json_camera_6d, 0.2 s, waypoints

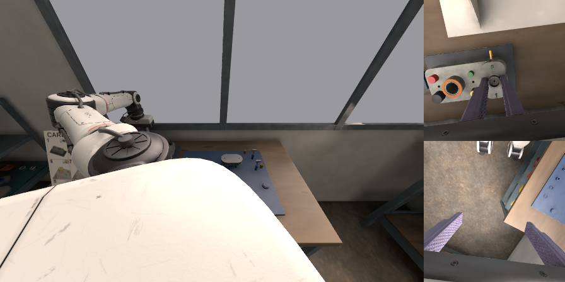R 347 101 137, 0 79 62, -34 -58 74, 128. L -362 13 793, 0 79 62, -100 0 -1, 25. Base. Head 70 38. Camera 587, 0 -79 -61
{"right": {"position": [0.347, 0.101, 0.137], "rotation": [-0.939, 0.211, -0.271, -0.343, -0.578, 0.740], "gripper": 0.128}, "left": {"position": [-0.362, 0.013, 0.793], "rotation": [0.007, 0.616, -0.787, -1.000, 0.002, -0.008], "gripper": 0.025}, "base": [0.000, 0.000, 0.000], "head": [1.220, 0.662]}

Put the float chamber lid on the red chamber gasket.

{"right": {"position": [0.347, 0.101, 0.137], "rotation": [-0.939, 0.211, -0.271, -0.343, -0.578, 0.740], "gripper": 0.128}, "left": {"position": [-0.362, 0.013, 0.793], "rotation": [0.007, 0.616, -0.788, -1.000, 0.003, -0.007], "gripper": 0.040}, "base": [0.000, 0.000, 0.000], "head": [1.219, 0.662]}
